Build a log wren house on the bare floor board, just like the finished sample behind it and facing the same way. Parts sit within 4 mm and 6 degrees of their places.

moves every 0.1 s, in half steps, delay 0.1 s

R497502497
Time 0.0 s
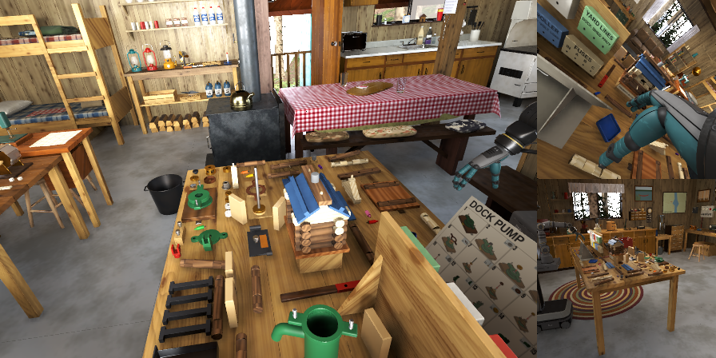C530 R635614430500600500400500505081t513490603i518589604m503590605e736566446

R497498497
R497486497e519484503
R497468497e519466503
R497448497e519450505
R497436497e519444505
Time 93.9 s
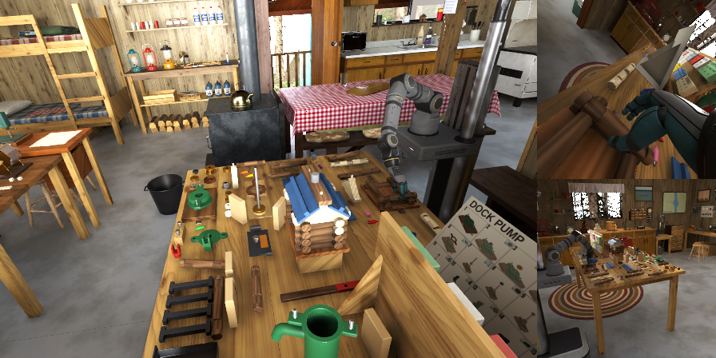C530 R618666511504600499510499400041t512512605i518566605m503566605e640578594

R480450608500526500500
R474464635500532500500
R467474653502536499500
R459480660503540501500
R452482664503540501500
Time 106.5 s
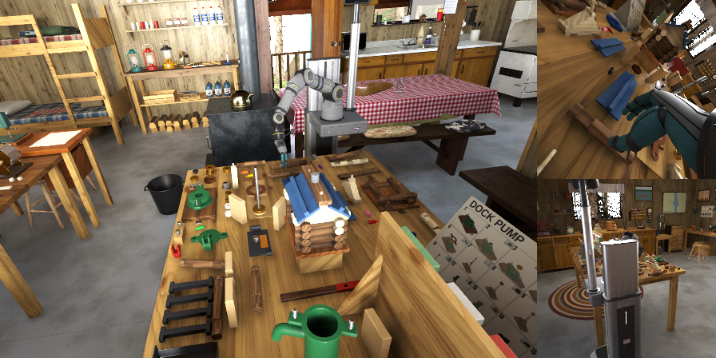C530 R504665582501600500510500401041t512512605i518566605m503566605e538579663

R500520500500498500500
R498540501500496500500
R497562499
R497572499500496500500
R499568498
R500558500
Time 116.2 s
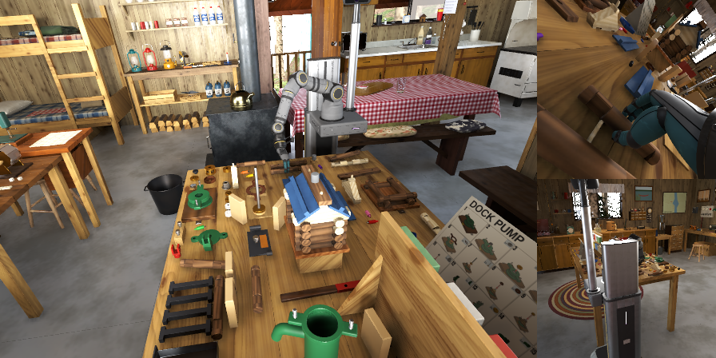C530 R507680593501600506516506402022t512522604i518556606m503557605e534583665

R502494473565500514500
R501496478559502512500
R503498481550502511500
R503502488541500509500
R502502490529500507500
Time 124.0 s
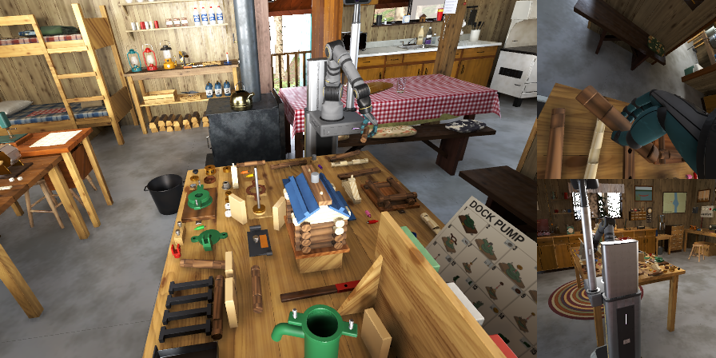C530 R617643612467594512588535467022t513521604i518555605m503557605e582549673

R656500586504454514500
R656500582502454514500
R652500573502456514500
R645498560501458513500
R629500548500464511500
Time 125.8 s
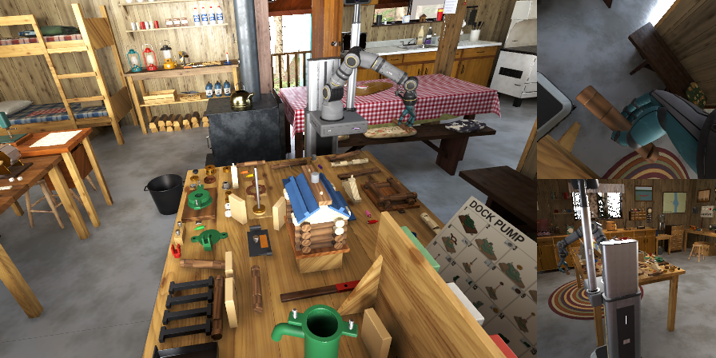C530 R666643634450587493586550511022t513521604i518555605m503557605e602558663

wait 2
B498503500
B493512500
B486526500
B478539500
B473548500
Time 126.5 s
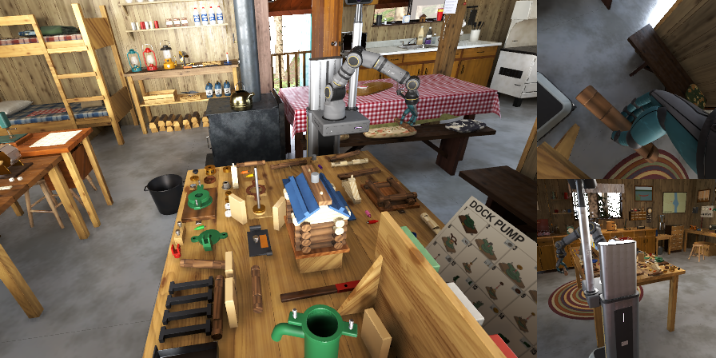C530 R676643641450587493586550511022t513521604i518555605m503557605e611558669

B470552501
B470552501
B472549500
B477541500
Rt501515496i499490497m500494497 B484529500
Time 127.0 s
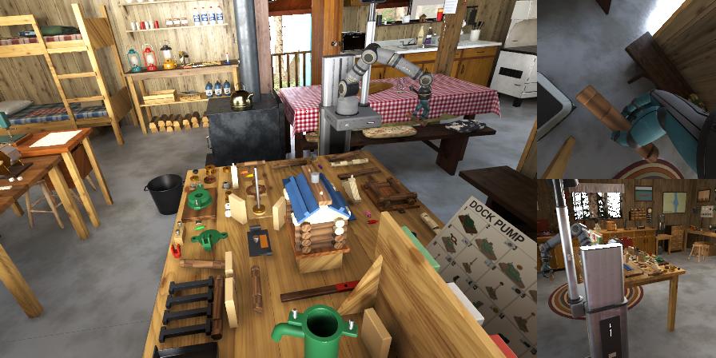C530 R698643658450586493586550511022t513521604i518555605m503557605e634558686

B492515500
B497506498
B500505493
B500509486
B501514478
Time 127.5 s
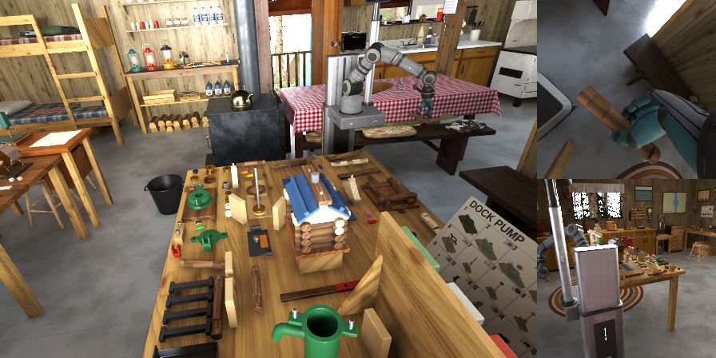C530 R701643658450587494586550510022t513521604i518555605m503556604e638558689

B501519471
B501524464
B501528457
B501532450
B502536444
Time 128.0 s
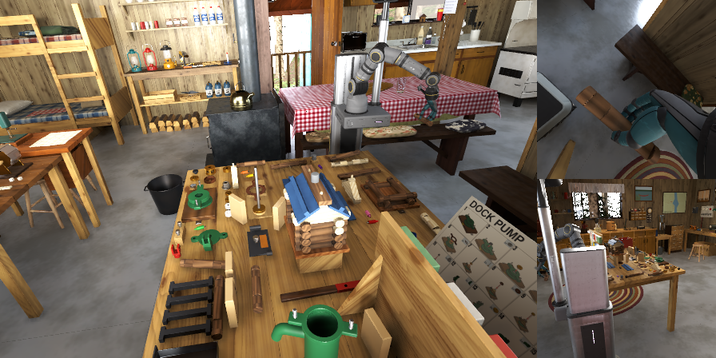C530 R702643647450587502586550496022t513521604i518555605m503556604e643558687

B502540439
B503543434
B503546429
B503549424
B504551420
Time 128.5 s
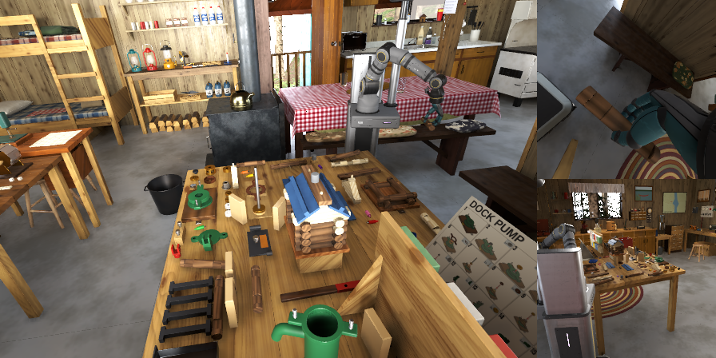C530 R700643631452587513584550478022t513521604i518555605m503556604e652558682

Rm501495499 B504553417
B504555415
B504557413
B505558411
B505559410
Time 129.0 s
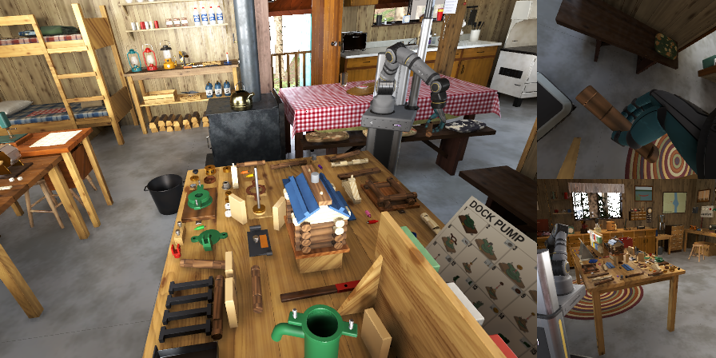C530 R692643611458587527573550454022t513521604i518555605m504557605e662558674

B505559409
B505558410
B505557411
B504556412
B504555414
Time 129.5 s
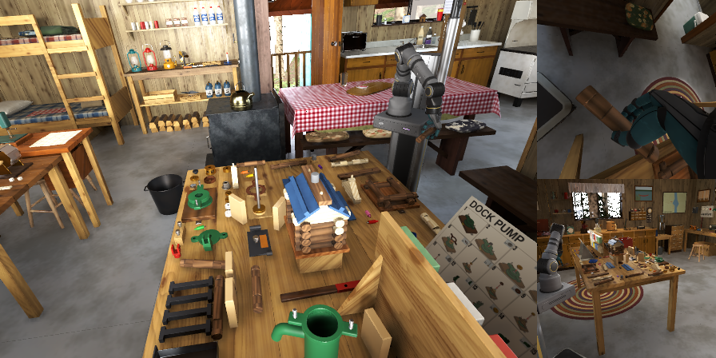C530 R675643591469587540553550431022t513521604i518555605m504557605e668558662

B504554417
B504552421
B504549425
B503546429
B502543434
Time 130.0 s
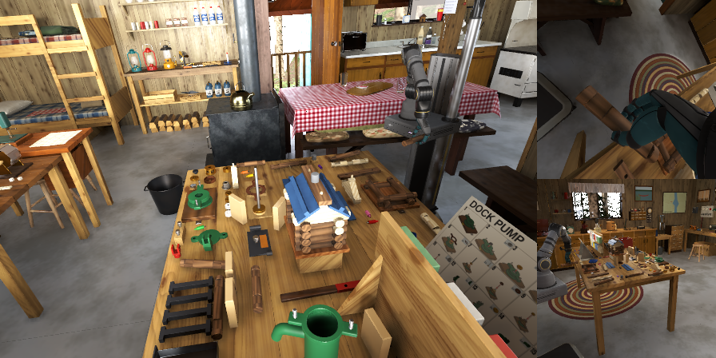C530 R660643581480587546534550420022t513521604i518555605m504557605e671558651

B502539439
B502536444
B502532450
B501528457
B501523464
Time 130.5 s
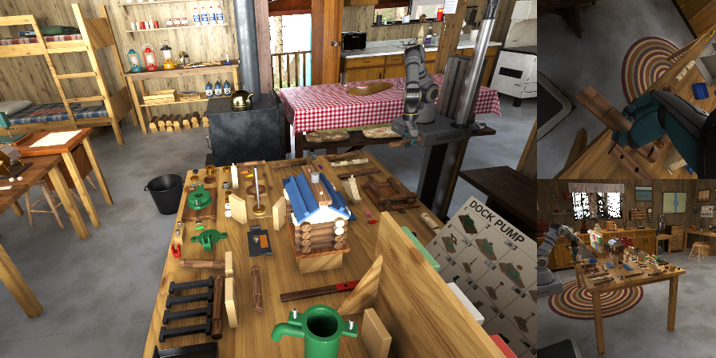C530 R646643576490587549517550415022t513521604i518555605m504557605e670558643

B500519471
B500514478
B500510485
hold
R499498503
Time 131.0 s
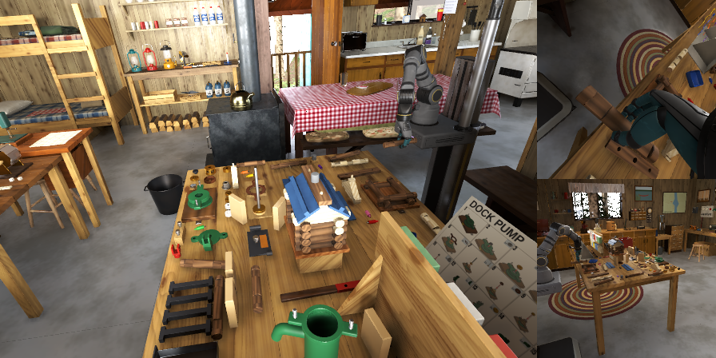C530 R642643575493586550512550414022t513521604i518555605m504557605e670558639

hold
hold
hold
B502501500
B509508499
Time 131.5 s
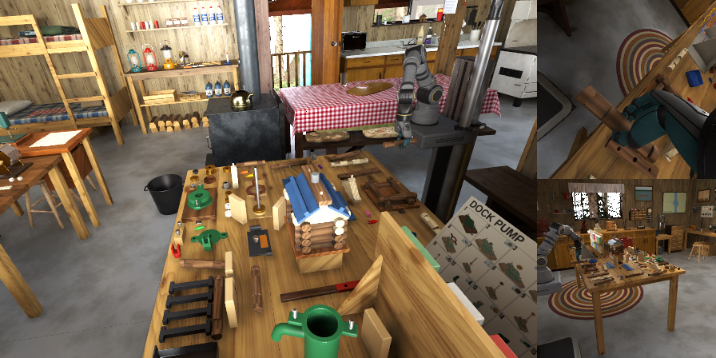C530 R642643576493587550512550414022t513521604i518555605m504557605e670558639

B521518499
B532528498
B539533498
B540534497
B534529498
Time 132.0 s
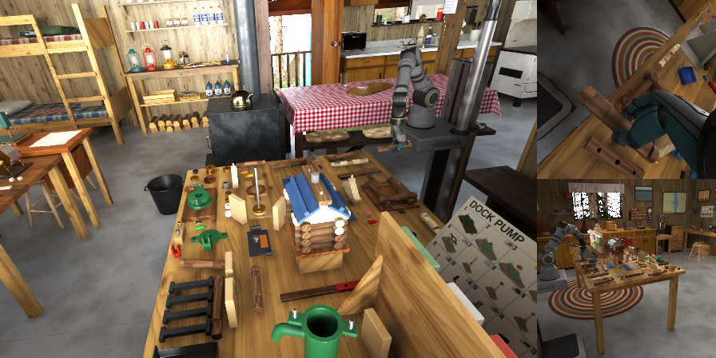C530 R625643559493586550512550414022t513521604i518555605m504557605e656558624

B523520498
B511509499
hold
hold
hold
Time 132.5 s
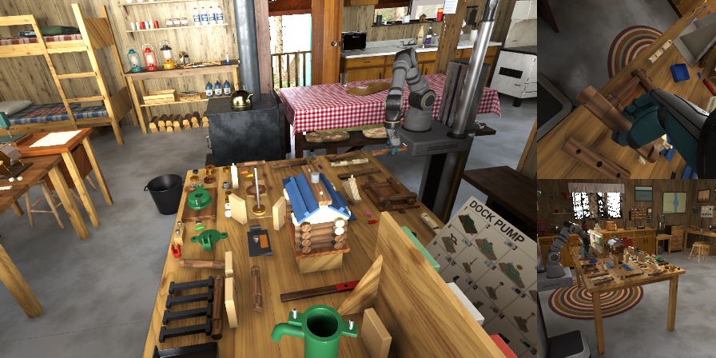C530 R622642555493587550511550414022t513521604i518555605m504557605e651558619

hold
hold
hold
R492512492
R485528480501502502500
R477546466
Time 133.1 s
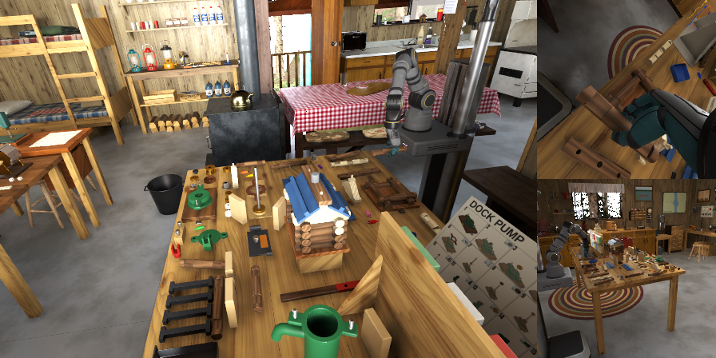C530 R621643555493587550511550414022t513521604i518555605m504557605e650559618

R473560457502504504500
R470570450500504504500
R468576450500504504500
R471574458500502504500
R478568468500502504500
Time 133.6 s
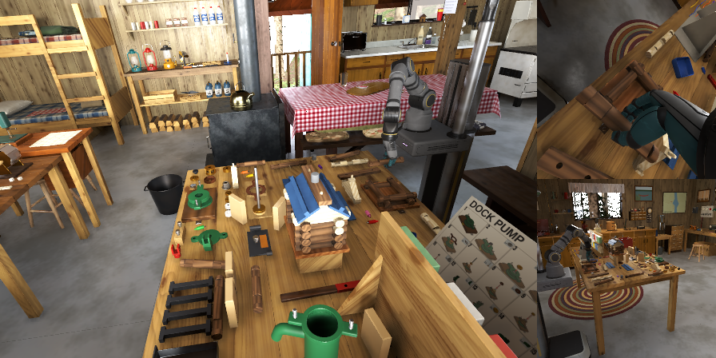C530 R615657545493586551508551415022t513521604i518555605m504557605e643570608

R487558479
R493546490
R497528497
R498514501
hold
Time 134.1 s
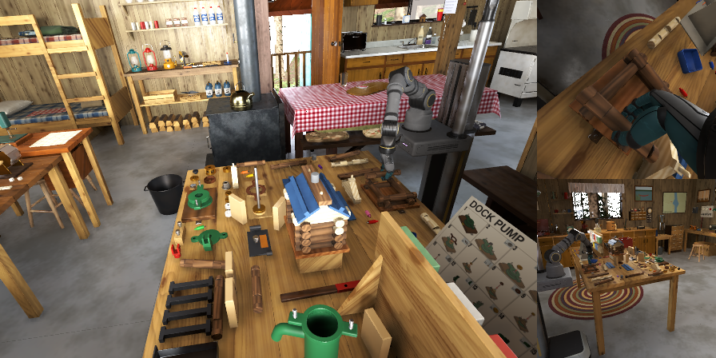C530 R614666542492586551507552415022t513521604i518555605m504557605e642576604

hold
hold
R501508502
R501518502497500499500t502515496m499494497
R501526502
R501528502497502499500
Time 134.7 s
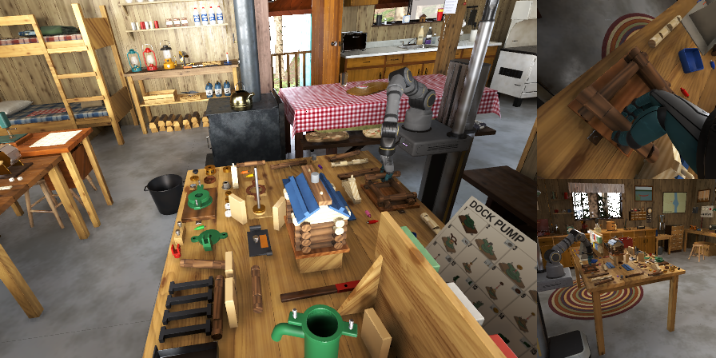C530 R614668542492586550507551414022t513521604i518555605m504556605e641577604

R499526503
R501522502
R501518502
R501514502
R499510503
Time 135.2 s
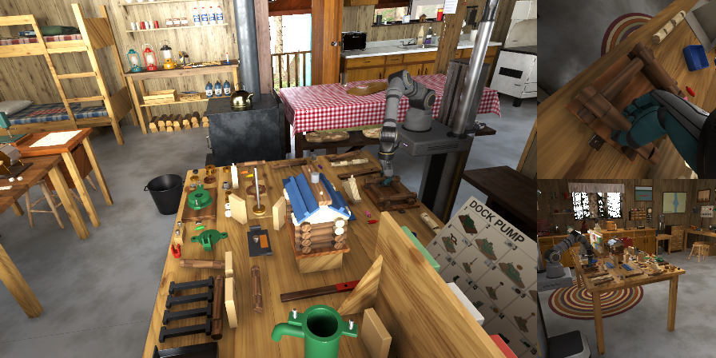C530 R614673542493586550506550414022t513521604i518555605m503556604e640579603

R499506503
hold
hold
R499498503t501515496m501496499
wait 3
Rt500513497i500492498
Rt500506499i500497499m500498499
Rt500499500i500501500m500501500
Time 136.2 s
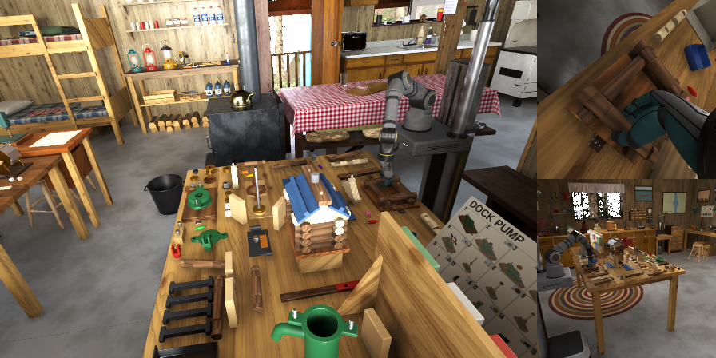C530 R614674542493586550506550414025t513519605i518556605m504557605e640579603

Rt500499500
Rt500498500i500502500m500502500
Rt500498500i500502500m500502500
Rt500496500i500505500m500505500
Rt500493500i500509500m500508500
Rt500494500
hold
Rt500499500
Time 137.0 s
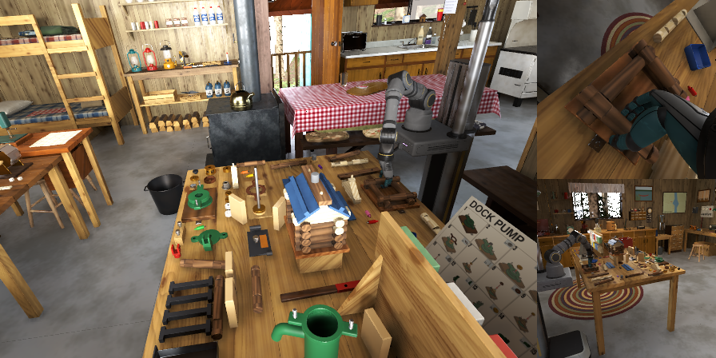C530 R614674542493586550506550414042t513512605i518566605m504566605e640579603

hold
Rm500500501
R499482503
R499462503499502498500
R494444516497514499500
R488440533494530500500
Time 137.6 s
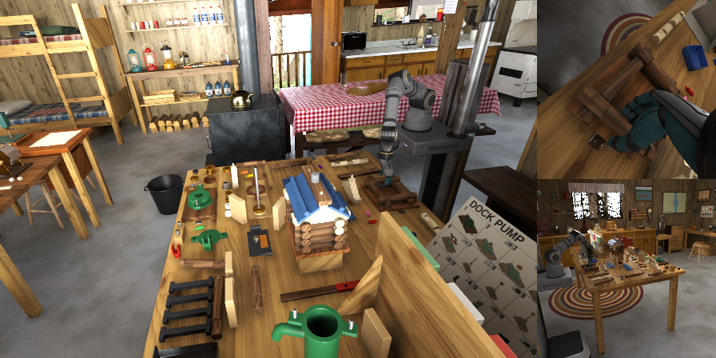C530 R614669542494587549505550413042t513512605i518567605m504566606e641577604

R482450555490548502500
R476466571488564503500
R472482583488576503500
R470492589486582504500
R471496590486584504500
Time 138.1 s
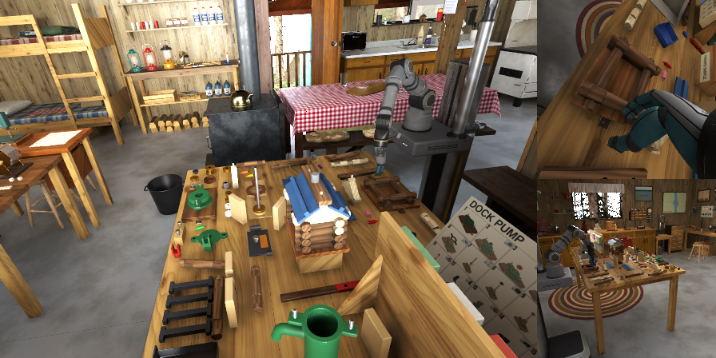C530 R610663555511590542468543415042t513512605i518567605m504566606e645565613

R470498593485584506500
R470498593488584507500
R470498593489586509500
R469498591489586511500
R469498591490586513500
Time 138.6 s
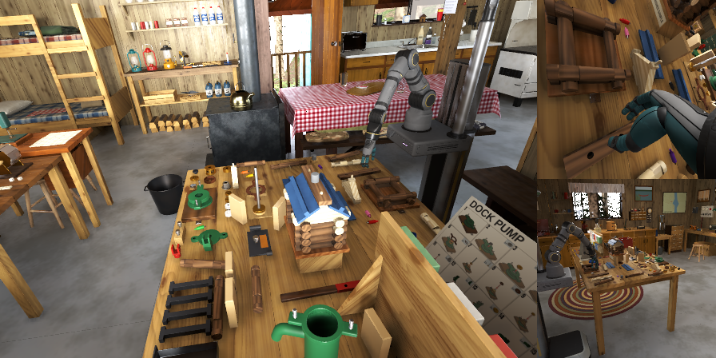C530 R605663572525594522424533444042t513512605i518567605m504566606e653557619

R466498590493584514500
R466498588495584515500
R462498585497584514500
R461498584498586516500
R459498582501586517500
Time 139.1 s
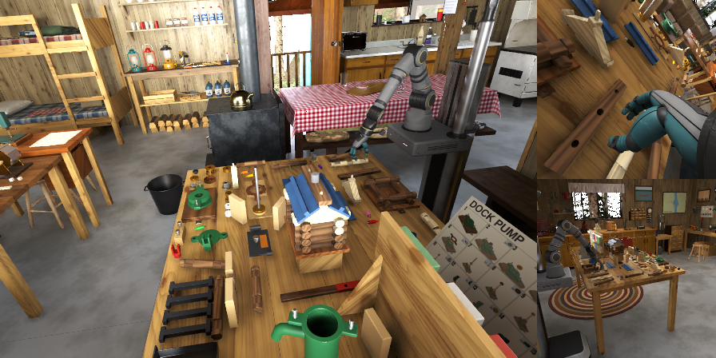C530 R598663589524597504403524494042t513512605i518567605m504566606e660554616

R460500584503586516500
R462500585505584517500
R469502587505584517500
R477504590507584517500
R485506593509584516500
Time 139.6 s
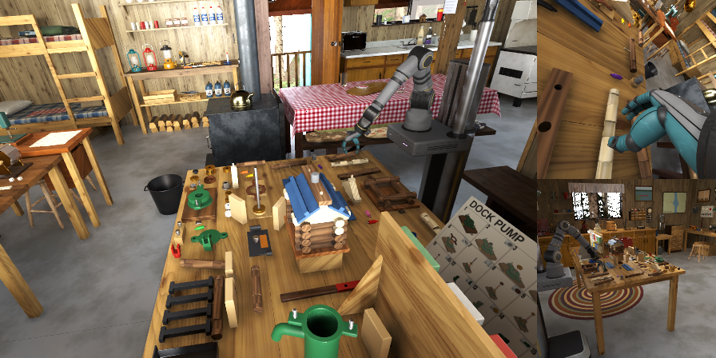C530 R591663607511599495417512554042t513512605i518567605m504566606e662556608

R491508591510580513500
R495508587511576511500
R500508576510566509500
R500506567509556507500
R500504552507544506500
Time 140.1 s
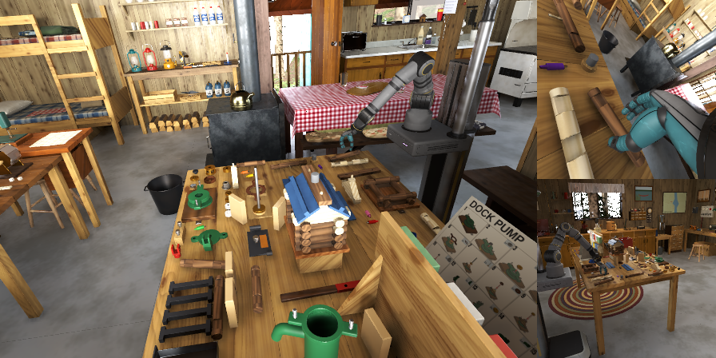C530 R590665622503600498450503587042t513512605i518567605m504566606e660562601

R500504541506534504500
R500502526503520503500
hold
R500500506501504502500
hold
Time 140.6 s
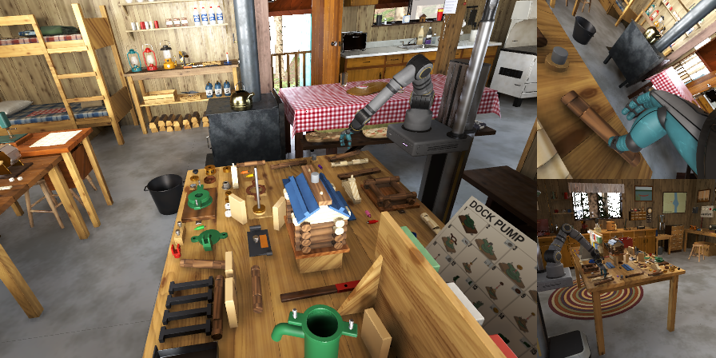C530 R590665626501600500461500592042t513512605i518567605m504566606e659564600

hold
hold
R495520504
R492540508
R490562508
R492570508
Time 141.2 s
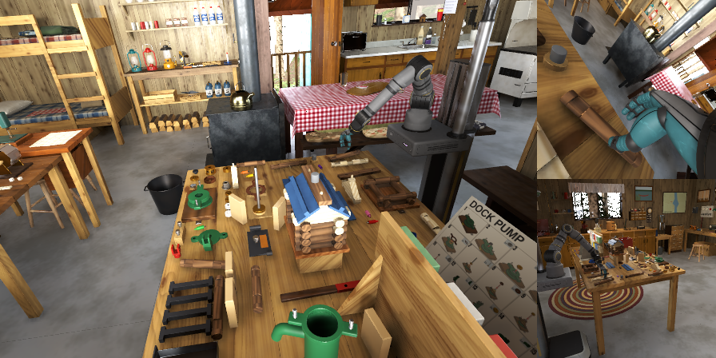C530 R589669627500600500461500592042t513512605i518567605m504566606e656567598

R496566506
R499554503
R501536502
hold
hold
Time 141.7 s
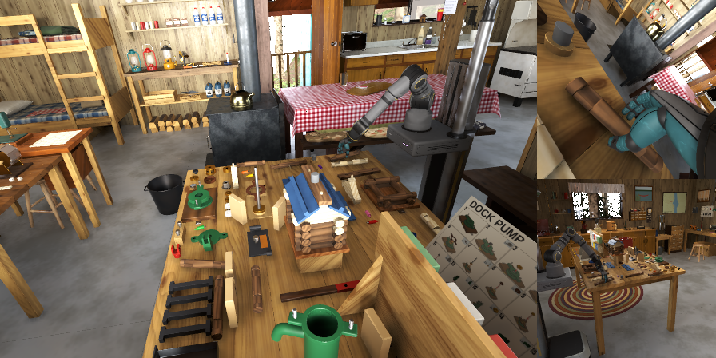C530 R589680628500600500461500592042t513512605i518567605m504566606e652574595

hold
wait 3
Rt500505500i500495500m500494500
hold
Rt500505500i500495500m500494500
Rt500505500i500495500m500494500
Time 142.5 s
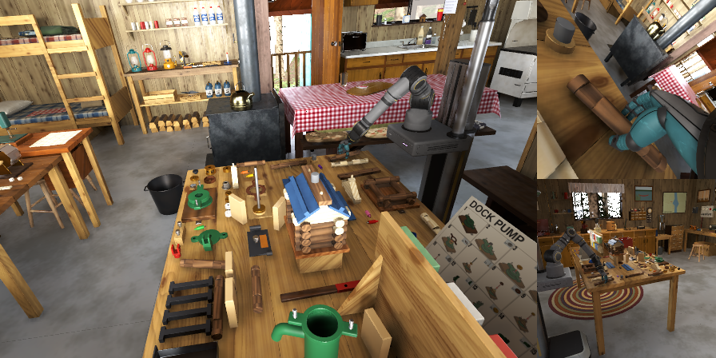C530 R589680628500600500461500592033t513516605i518562605m504561606e652574595

Rt500505500i500495500m500494500
Ri500495500m500494500
Rt500505500i500495500m500494500
Rt500500499i500495500m500499499
Rt500502500i500499500m500498499
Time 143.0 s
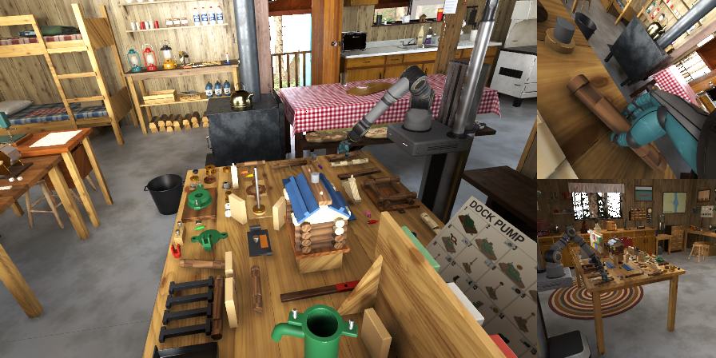C530 R589680628500600500461500592025t513518605i518555606m504556606e652574595

Rt500508498i499497499m500496498
Rt501515497i499494498m500494498
Rt501518495i499491497m500493498
R499488503
R499466503
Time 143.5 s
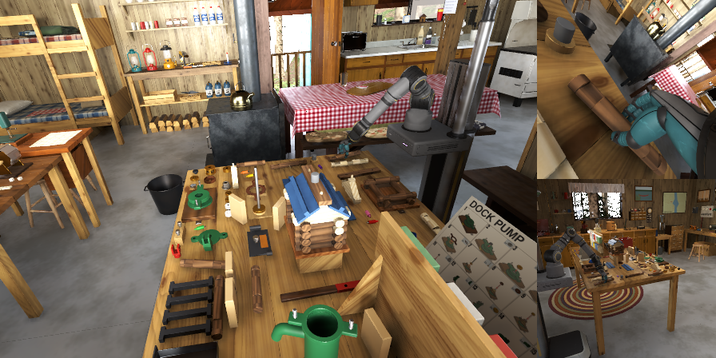C530 R589680628500600500461500592022t513521604i517555605m504555606e652574595

R498440501t501516496i500491497
R499414498500498500500e533438536
R503398481500492500500e546430542
R507388456500482500500e562426543
R512402419500470500500
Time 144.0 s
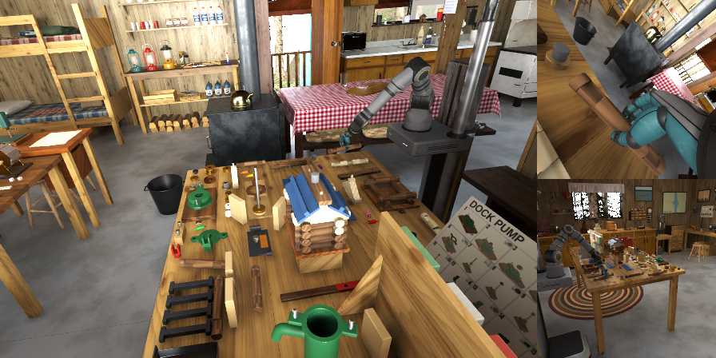C530 R589665625500600500458500591022t513521605i518555605m504555606e659563601

R518432382500458500500
R521462354500448500500
R524484340500442500500
R523494334499440498500
R525498333499440498500
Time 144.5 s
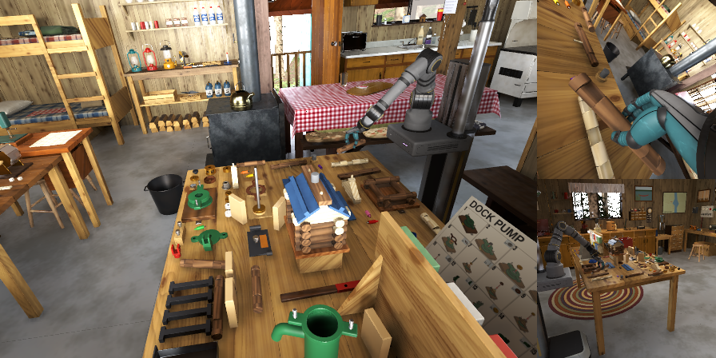C530 R593656598500600500430500572022t513521605i518555605m504555606e670558601

R524500331499438498500
R525500333498438501500
R525500333498438501500
R525498333498440501500
R525498333498440501500
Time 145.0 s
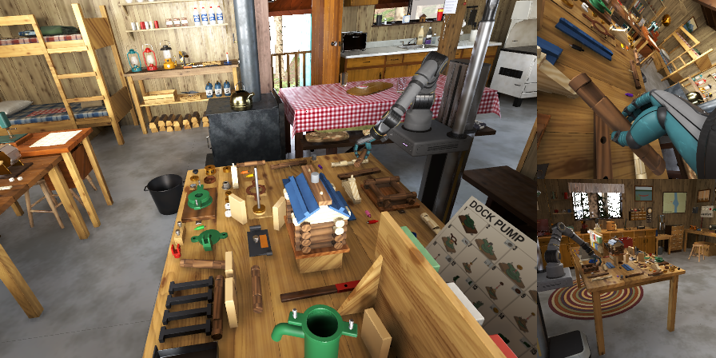C530 R598656562500600500406500534022t513521605i518555605m504555606e673561595

R523498334500440500500
R524500340498442501500
R522500352497446499500
R519506370497452499500
R514516394497460499500
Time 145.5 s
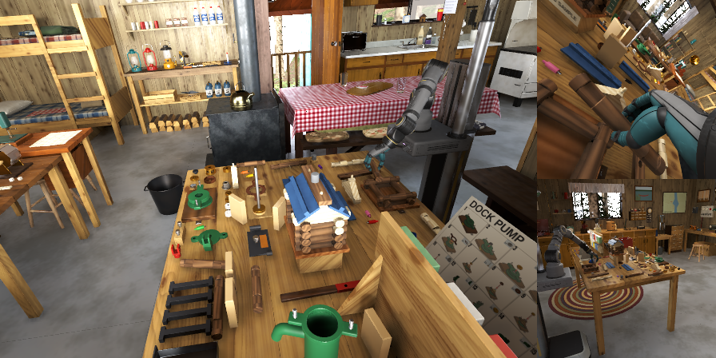C530 R602656534500600500400500500022t513521605i518555605m504555606e671568589

R509526423498470501500
R505534455498482501500
R502532480t500516496
R500522494
hold
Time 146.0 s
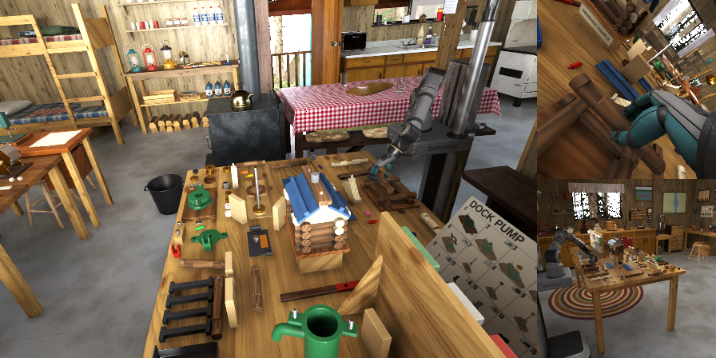C530 R604662524500600500401500487022t513521605i518555605m504555606e669574585

hold
hold
hold
R497510503502498499500
R496520502503496501500
R496528500
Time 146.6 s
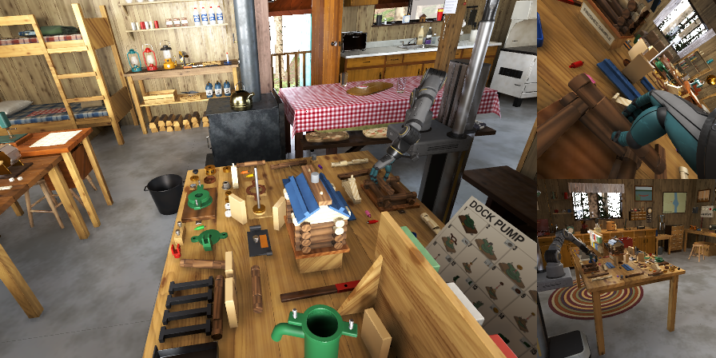C530 R603663524500600500401500486022t513521605i518555605m504555606e669575584

R496528500503496501500
R497524499
R498522501
R498520501
R499516503
